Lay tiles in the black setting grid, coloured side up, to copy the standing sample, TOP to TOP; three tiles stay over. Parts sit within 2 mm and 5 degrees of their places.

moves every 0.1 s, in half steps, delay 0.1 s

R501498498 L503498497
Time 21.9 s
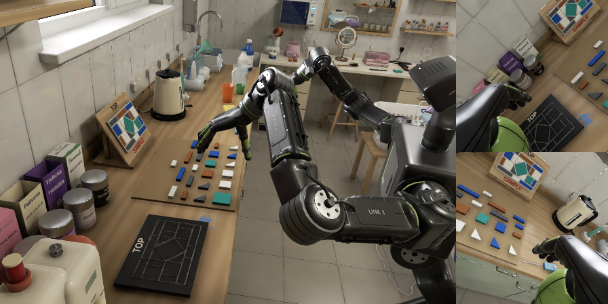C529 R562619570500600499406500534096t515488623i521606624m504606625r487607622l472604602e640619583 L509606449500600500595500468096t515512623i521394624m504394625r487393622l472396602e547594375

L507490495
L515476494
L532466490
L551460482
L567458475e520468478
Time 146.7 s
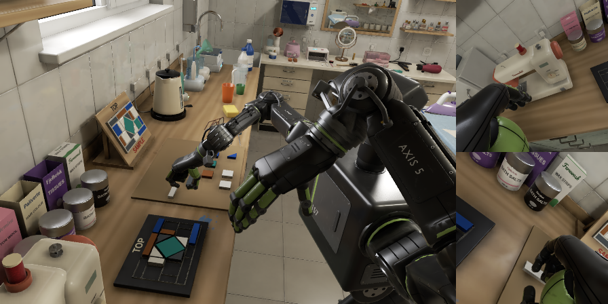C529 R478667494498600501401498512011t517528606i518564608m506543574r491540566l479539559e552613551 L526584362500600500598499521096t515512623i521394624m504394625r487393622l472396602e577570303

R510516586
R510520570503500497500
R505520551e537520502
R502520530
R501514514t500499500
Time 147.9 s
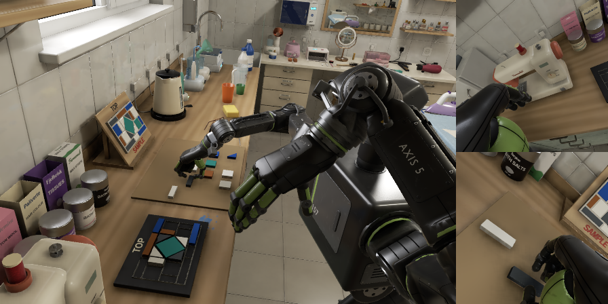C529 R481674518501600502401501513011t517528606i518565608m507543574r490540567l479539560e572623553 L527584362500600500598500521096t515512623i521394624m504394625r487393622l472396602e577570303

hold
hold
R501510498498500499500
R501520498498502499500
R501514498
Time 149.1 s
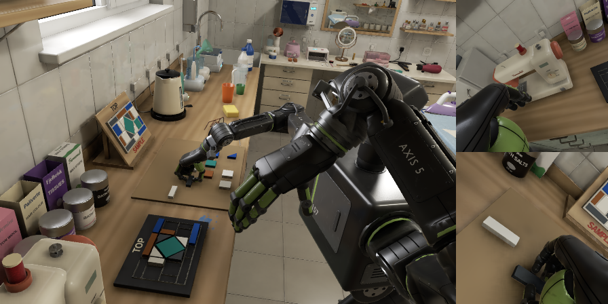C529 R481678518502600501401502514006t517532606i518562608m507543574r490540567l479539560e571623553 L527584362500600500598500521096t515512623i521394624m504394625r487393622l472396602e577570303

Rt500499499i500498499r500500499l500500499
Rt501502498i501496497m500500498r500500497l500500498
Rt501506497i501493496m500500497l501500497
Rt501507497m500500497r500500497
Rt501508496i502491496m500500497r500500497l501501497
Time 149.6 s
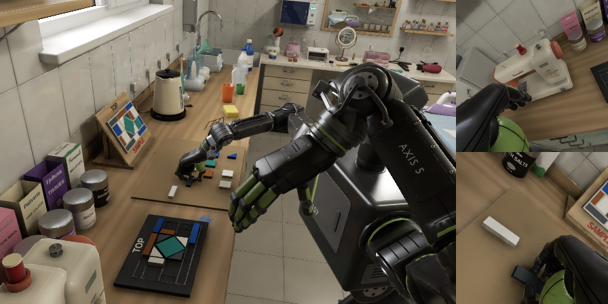C529 R481677518502600501401502514005t518532606i518560608m507544573r490540564l479539558e571623553 L527584362500600500598500521096t515512623i521394624m504394625r487393622l472396602e577570303

Rm500500497r500500497
Rm500500497r500500497l500500498
Rm500500497r500500497l500500498
hold
Rm500500497r500501497l500501498
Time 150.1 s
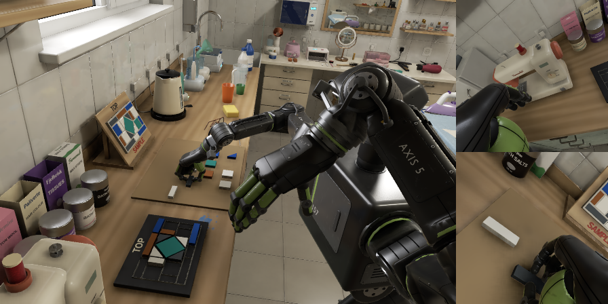C529 R481677518502600501401502514005t518532606i519560608m507544568r490540560l479540554e571623553 L527584362500600500598500521096t515512623i521394624m504394625r487393622l472396602e577570303

R499488494
R499478486m500500497l500501498
R495472468t500508496m500501498r499501499
R490470448
R486470429
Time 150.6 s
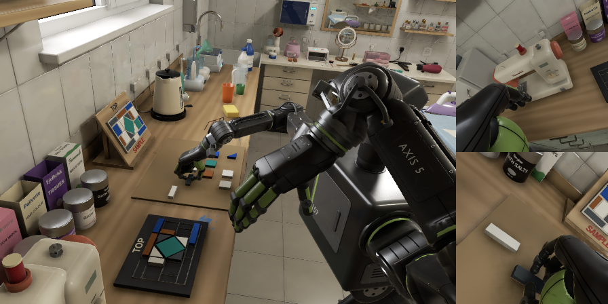C529 R480674514502600501401501514005t518532606i519560608m507544564r490541557l478541552e568621553 L527584362500600500598500521096t515512623i521394624m504394625r487393622l472396602e577570303

R484474415m500501499r500501499l500501499
R483480404
R481484400
R482486398e399444459
R484488399498500499500e399446444
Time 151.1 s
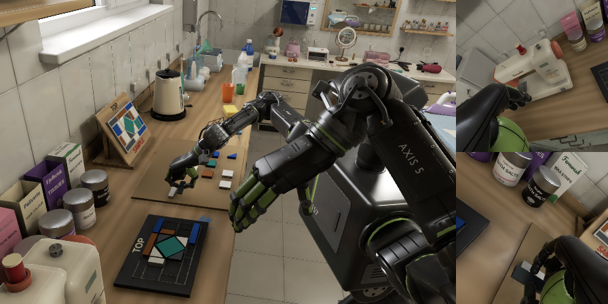C529 R475668491501600501401501514006t518532606i519560608m507545563r490542556l478542551e545610548 L526584362500600500598500521096t515512623i521394624m504394625r487393622l472396602e577570303

R481490400e402450433
R481494400e407460424
R481494400499500502500e415468418
R481496400e423474414
R483498401e431480410
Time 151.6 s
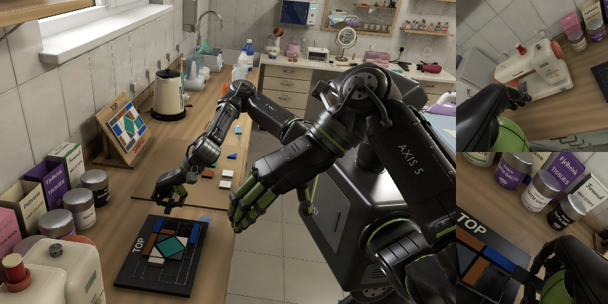C529 R469666463500600501401500514006t518532606i519560608m507545562r490542556l478542551e519597530 L526584361500600500598500521096t515512623i521394624m504394625r487393622l472396602e577570303

R483498401e439488407
R483502401e446494405
R481502400e453498402
R482506405499500502500e462504407
R484508412e470510414
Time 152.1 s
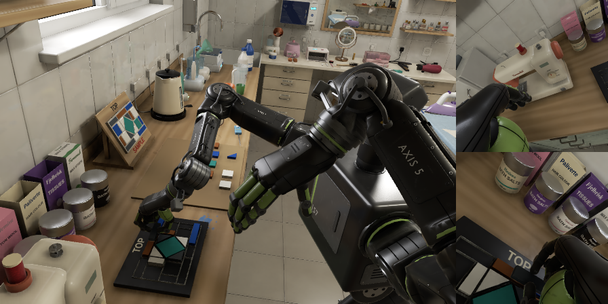C529 R463666435500600500401500514006t518532606i519560608m507545562r490542556l478542551e502594503 L526584361500600500598499521096t515512623i521394624m504394625r487393622l472396602e577570303

R487510425e478510425
R490512440
R493514461
R496514479
R498508493
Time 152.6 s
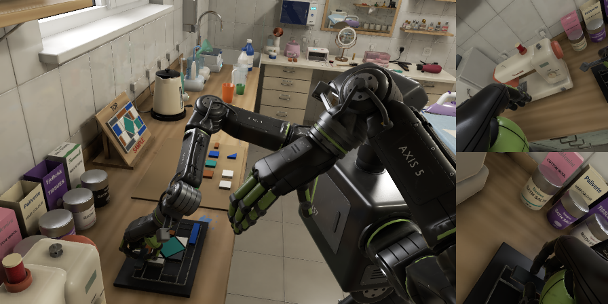C529 R459670415500600500401500514006t518532606i519560608m507545562r490542556l478542551e497597485 L526584361500600500598499521096t515512623i521394624m504394625r487393622l472396602e577570303

R500500500499500502500
hold
hold
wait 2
R502498504
R502498507
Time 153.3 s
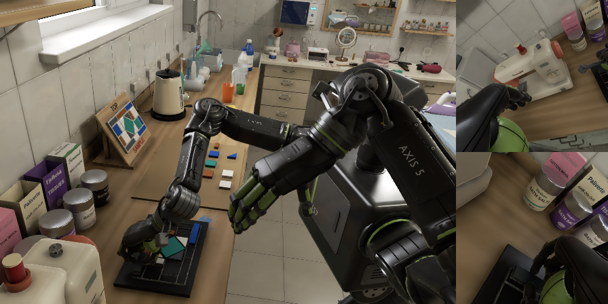C529 R458671414499600500401499514006t518532606i519560608m507545562r490542556l478542551e496598483 L526584361500600500598499521096t515512623i521394624m504394625r487393622l472396602e577570303

hold
hold
hold
R502506501500502500500
R503512500502504501500
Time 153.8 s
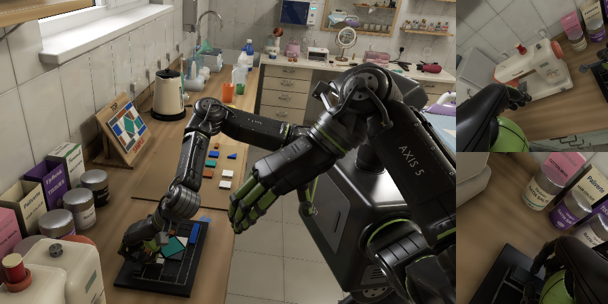C529 R458671415499600500401499514006t518532606i519560608m507545562r490542556l478542551e496598484 L526584361500600500598499521096t515512623i521394624m504394625r487393622l472396602e577570303

R503514500502504501500
R502512501500502500500
R500508503
hold
hold
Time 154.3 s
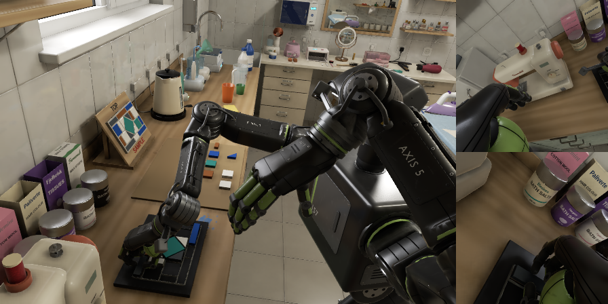C529 R458675415499600500401499517006t518532606i519560608m507545562r490542556l478542551e496600482 L526584361500600500598499521096t515512623i521394624m504394625r487393622l472396602e577570303

hold
Rt500504498i500495498
Rt499500500i500499500
Rt500497501i500502500
Rt500496502i500503500
Rt501498500i500504500m500500501
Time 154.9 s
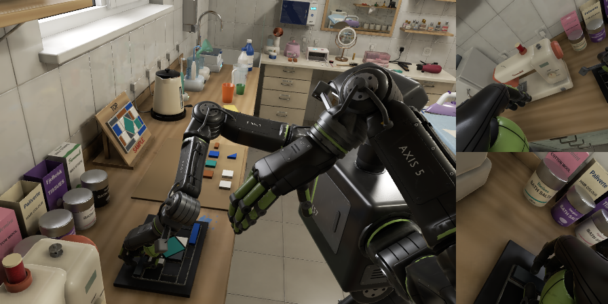C529 R459675415499600500401499517007t517532607i519560608m507545562r490542556l478542551e496600482 L526584361500600500598499521096t515512623i521394624m504394625r487393622l472396602e577570303

Rt500500499m500499505r500498503l500499501
Ri499501500m500499506r500498506l501498505
Ri499500499m500500506r500499505l501497505
Rm500500506r500500503l501498505
Rm500499505r500501504l500499504
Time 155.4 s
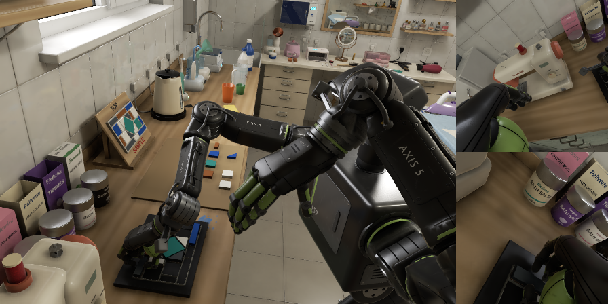C529 R459675415499600500401499517010t518530607i518564608m507544568r490540561l479540555e496600482 L526584361500600500598499521096t515512623i521394624m504394625r487393622l472396602e577570303

Rl500501503
Rr500500502l500500502
Rm499500501r500500502
R502492501t500499500i500501500r500499501
R502482501m500500501
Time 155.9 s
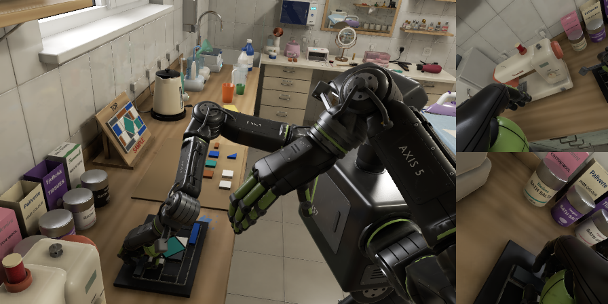C529 R459675415499600500401499517009t518530606i518564608m506543574r490541565l478539559e496600482 L526584361500600500598499521096t515512623i521394624m504394625r487393622l472396602e577570303

R505474519t500499500
R511472547e512474543
R515474577
R520480602501498498500
R523486614
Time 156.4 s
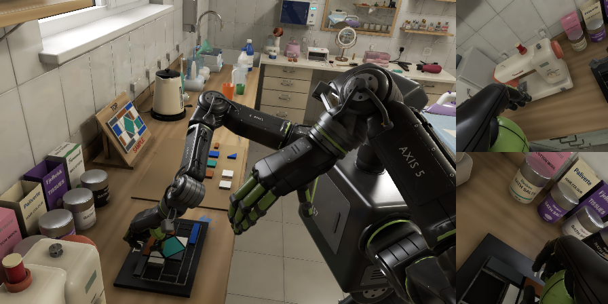C529 R461669427499600500401499516011t518529606i518565608m506543574r490540566l478539559e498596492 L526584361500600501598499521096t515512623i521394624m504394625r487393622l472396602e577570303

R525492621e550498616
R524494623e562502615
R525494621500498500500e574512615
R525496621e587522612
R524498623e599532604
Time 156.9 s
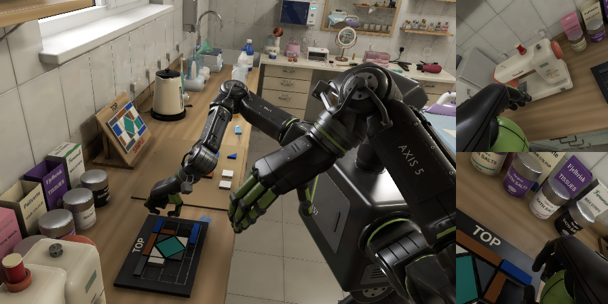C529 R468667460499600500401499515011t518529606i518565608m506543574r490540566l478539559e514596524 L526584361500600500598499521096t515512623i521394624m504394625r487393622l472396602e577570303

R524498623
R524500623501498498500
R522500621
R524502623
R522502621
